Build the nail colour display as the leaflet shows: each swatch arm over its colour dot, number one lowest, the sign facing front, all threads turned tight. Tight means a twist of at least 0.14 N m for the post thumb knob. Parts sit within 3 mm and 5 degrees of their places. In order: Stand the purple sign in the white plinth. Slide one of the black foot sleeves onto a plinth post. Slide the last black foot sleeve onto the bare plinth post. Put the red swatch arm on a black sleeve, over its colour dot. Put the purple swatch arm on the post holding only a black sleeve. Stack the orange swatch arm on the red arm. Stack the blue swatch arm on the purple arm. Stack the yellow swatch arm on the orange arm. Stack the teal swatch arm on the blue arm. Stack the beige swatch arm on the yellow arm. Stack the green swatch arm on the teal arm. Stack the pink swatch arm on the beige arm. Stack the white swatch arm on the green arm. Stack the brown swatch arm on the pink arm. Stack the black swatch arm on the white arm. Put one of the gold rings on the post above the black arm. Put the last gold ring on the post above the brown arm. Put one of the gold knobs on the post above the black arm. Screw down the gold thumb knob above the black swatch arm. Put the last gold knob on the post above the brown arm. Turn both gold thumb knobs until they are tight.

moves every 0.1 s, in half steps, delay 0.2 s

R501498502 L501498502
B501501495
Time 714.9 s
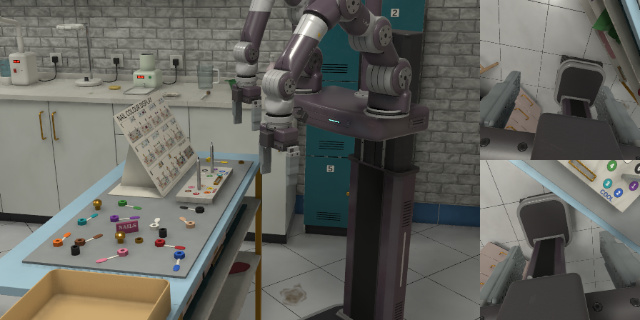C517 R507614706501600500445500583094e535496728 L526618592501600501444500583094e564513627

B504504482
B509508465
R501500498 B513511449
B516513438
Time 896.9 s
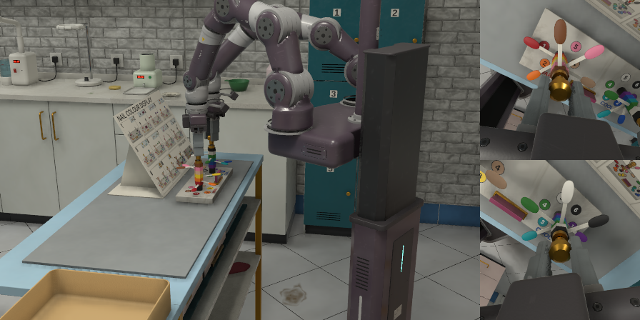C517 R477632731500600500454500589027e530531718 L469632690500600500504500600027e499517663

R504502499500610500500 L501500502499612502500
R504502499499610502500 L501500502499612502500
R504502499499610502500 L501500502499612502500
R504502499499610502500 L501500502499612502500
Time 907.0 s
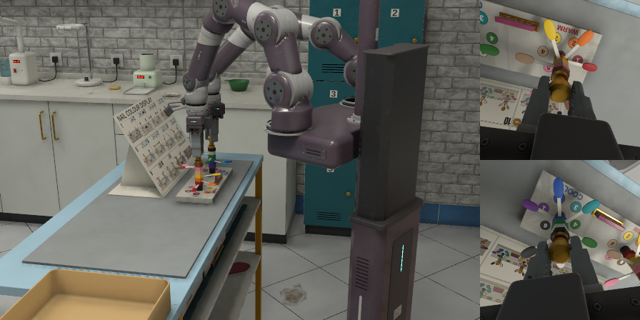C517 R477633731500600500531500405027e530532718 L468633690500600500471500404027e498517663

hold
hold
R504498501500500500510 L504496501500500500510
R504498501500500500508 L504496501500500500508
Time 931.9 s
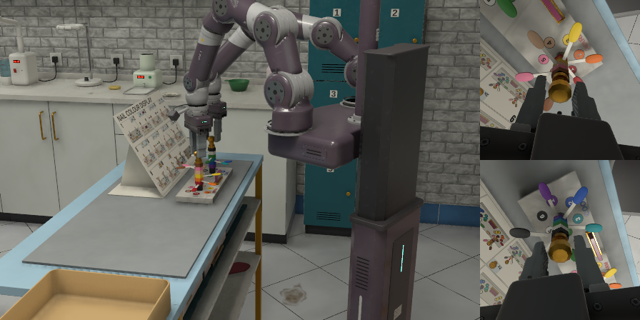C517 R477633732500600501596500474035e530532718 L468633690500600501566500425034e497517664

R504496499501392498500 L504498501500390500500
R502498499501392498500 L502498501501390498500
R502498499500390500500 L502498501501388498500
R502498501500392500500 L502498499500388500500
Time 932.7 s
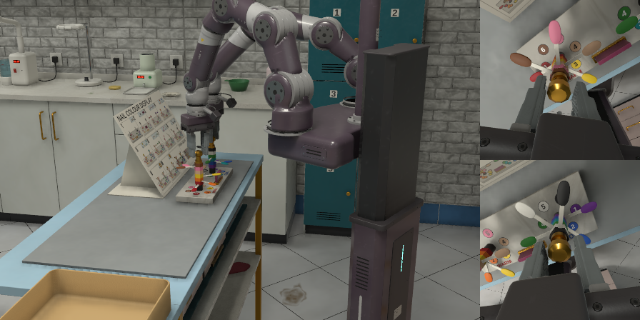C517 R477633731500600500525500597035e530532718 L469633690500600500572500569034e497517664

R504498501500392500500 L502498501501390498500
R502498501502390501500 L502498499500388500500
R502498501502390501500 L504498499500388500500
R502498499501392498500 L502498499502390501500
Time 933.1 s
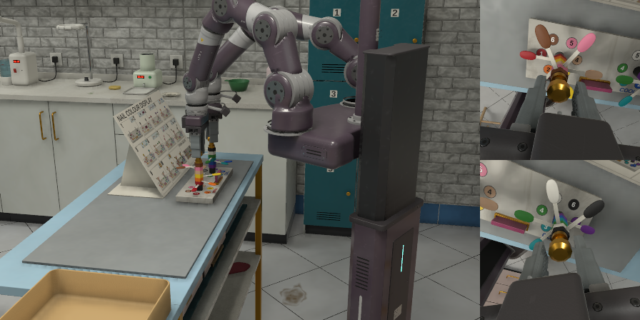C517 R477633732500600500449500586035e530532718 L468633690500600500500500600034e497517664

R502498499501392498500 L502498501502390501500
R502498499500392500500 L502498501502390499500
R502498501500390500500 L502498501501388498500
R502498501502392501500 L502498499500390500500
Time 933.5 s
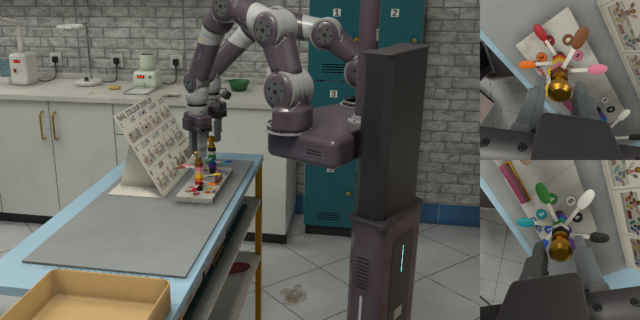C517 R477633731500600500403500523035e530532718 L469633690500600500427500569034e497517664

R502498499502392501500 L502498499500390500500
R504498499500392500500 L504498499502390501500
R504498499501392498500 L502498499500388500500
R502498501501394498500 L502498501500392500500
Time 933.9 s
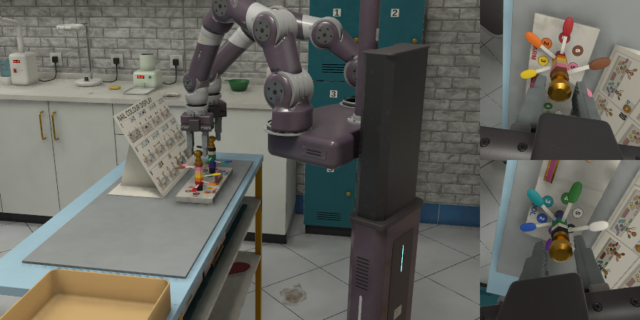C517 R478633731500600500415500448035e530532718 L469633690500600500400500496034e497517664

R500498500500428500500 L502498501500426500500
R502498501499468502500 L502498501500468500500
hold
R504498499500500500486 L502498499500500500486
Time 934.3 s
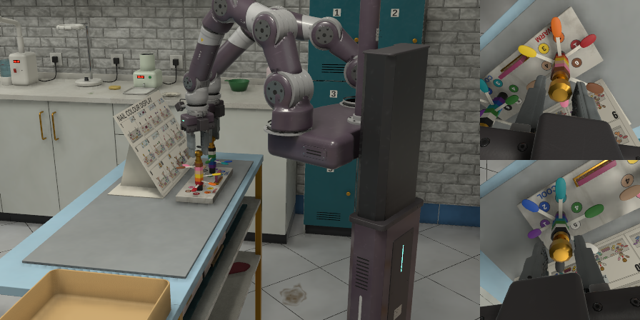C517 R477633732500600500453500412035e530532718 L468633690500600500417500445034e497517664

hold
hold
hold
R502498501500504500500 L504498499500504500493
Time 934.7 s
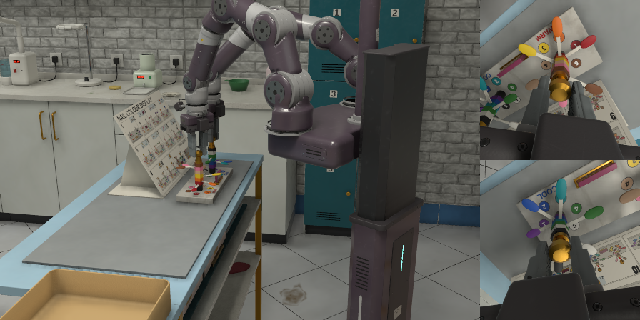C517 R477633731500600500453500412027e530532718 L468633690500600500417500444026e497517664

R502498501500534500493 L504498499500536500504
R502498501500574500504 L504498499499578502500
R504498501500598500500e493496502 L504498499499602502500e506506495
R504498501499604502500 L504498499499606502500
R503498503499606502500 L502498499499608502500
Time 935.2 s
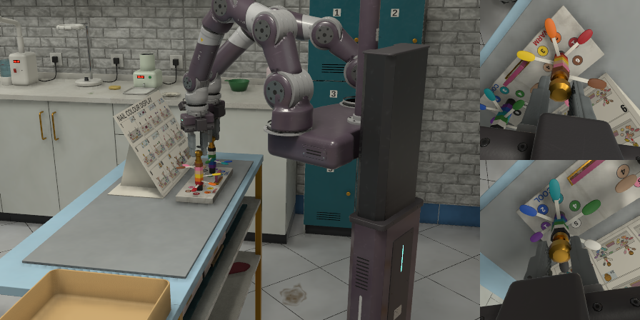C517 R477633731500600500426500433027e530532718 L468633690500600500402500478027e498517664

R503498503500604500500 L502498499499608502500
R503498503500606500500 L502498499499608502500
R503498503502604501500 L502498499499606502500
R504498501501604502500 L502498501499606502500
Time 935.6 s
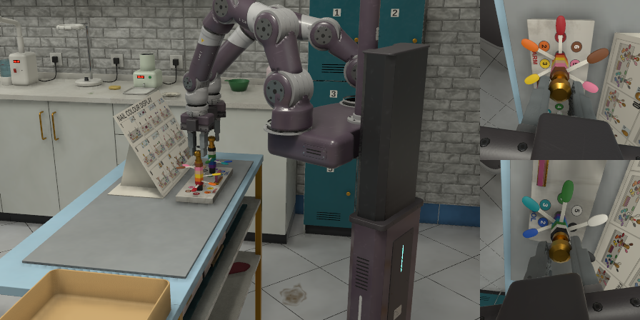C517 R477633731500600500400500502027e529531718 L469633690500600501415500553026e498517663

R504498501499606502500 L502498501499608502500
R506498502499604502500 L502498501499608502500
R506498502500606500500 L502498501499608502500
R506498502500606500500 L502498501499608502500
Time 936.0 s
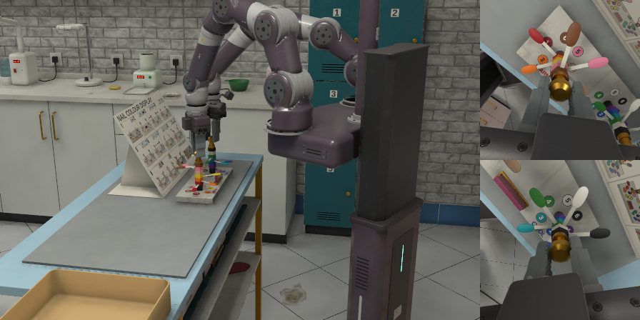C517 R477633731500600500429500570027e530531718 L469633690501600500477500597026e498517663

R506498502500606500500 L502498501501608504500
R506498502500604500500 L501498502501608502500
R506498502499606502500 L501498502499608502500
R506498502499606502500 L501498502499608502500
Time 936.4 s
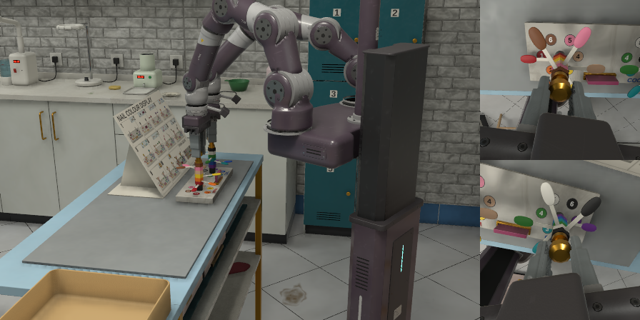C517 R477633731500600500497500600027e530532718 L469633690500600501553500585027e498517663

R506498500499604502500 L501498502499606502500
R506498500500604500500 L501498502499608502500
R504498499498602501500 L501498502499604502500
R504498499498572501500 L503498503501572502500
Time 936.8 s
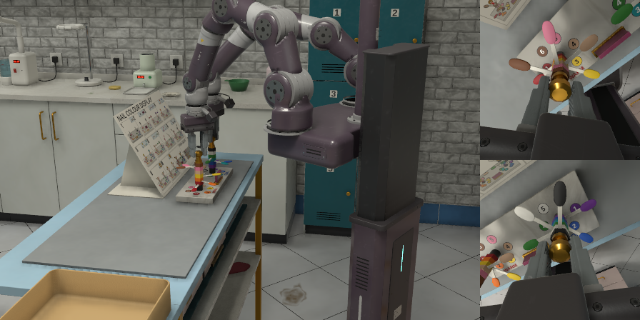C517 R477633731500600501566499575027e530531718 L469633689501600500597499523026e497517664

R504498499500532500500 L503498503501532502500
hold
hold
R504498499500520500500 L503498503499514502500
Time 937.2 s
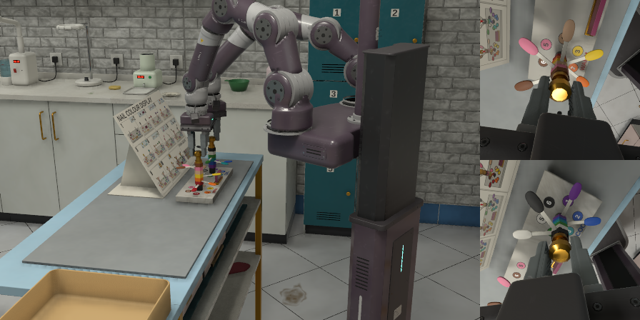C517 R477633732500600501591499542027e530531718 L468633689501600500598499481026e497517664

R504498499499540502500 L503498503499530502500
R504498499499548502500 L503498503501538502500
R504498499499546502500 L503498503502536501500
R504498499500530500500 L503498503502522501500
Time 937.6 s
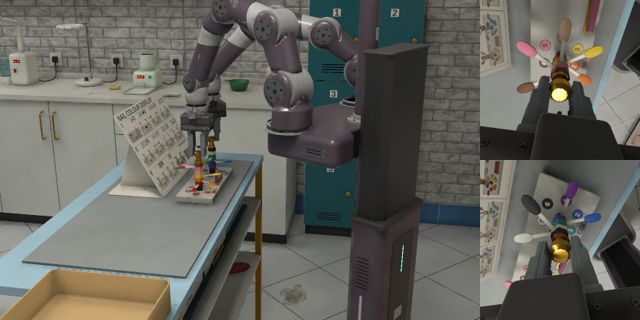C517 R477633732500600501597500525027e530531718 L468633689500600500595499467026e498517664

hold
hold
hold
R504498499498520501500 L503498503502514501500
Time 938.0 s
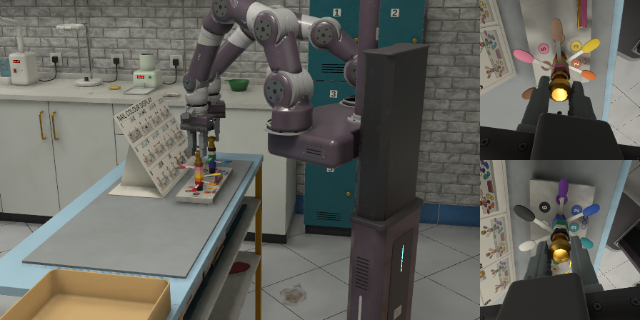C517 R477633732500600501600500508027e530531718 L468633689500600500589500455026e497517664

R504498499498538501500 L503498503502524501500
R504498499500530500500 L503498503499518502500
R504498499500512500500 L503498503499508502500
hold
